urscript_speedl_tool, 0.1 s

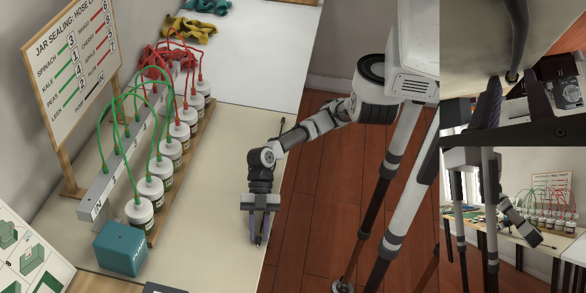R 111 1080 775, -4 58 -81, 100 0 -5, 26. Base. Camera 1896, 0 69 73, 100 0 0

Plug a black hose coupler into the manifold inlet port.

speedl(in_tool([0.000, 0.000, 0.000, 0.00, 0.00, 0.00]), a=5)
rq_move(254)
set_base([0.000, 0.000, 0.00])
